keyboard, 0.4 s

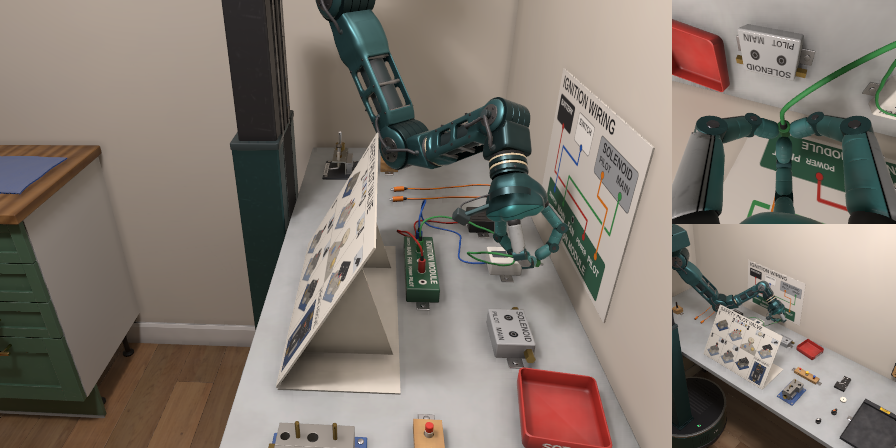R 317 514 750, 34 91 -23, 46 5 89, 13, tips 0 -15 136, 14 8 136, -11 7 136. Base. Camera 1490, -1 50 87, 100 3 0

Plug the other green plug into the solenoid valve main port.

> a37 f23 s35 k5 q9 j21 x13 thumb 0 1 0 index -1 -1 0 middle 1 -1 0
